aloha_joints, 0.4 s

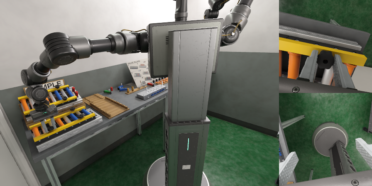R joints 170 33 -147 144 -44 37 -138, 317 -284 423, 0 0 -100, -62 -78 0, 110. L joints 85 137 -120 78 -58 10 76, -132 739 98, 0 0 -100, -67 74 0, 29. Torso joints 807. Base. Camera -768 235 525, 93 1 -38, -2 -100 -7
[1.489, 2.387, -2.091, 1.368, -1.011, 0.171, 1.319, 0.26, 2.961, 0.582, -2.560, 2.510, -0.762, 0.648, -2.416, 1.00, 0.807, 0.000, 0.000, 0.000]

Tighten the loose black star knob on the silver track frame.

[1.327, 2.319, -2.218, 1.411, -0.768, 0.286, 0.502, 0.00, 2.961, 0.581, -2.559, 2.509, -0.761, 0.649, -2.415, 1.00, 0.807, 0.000, 0.000, 0.000]
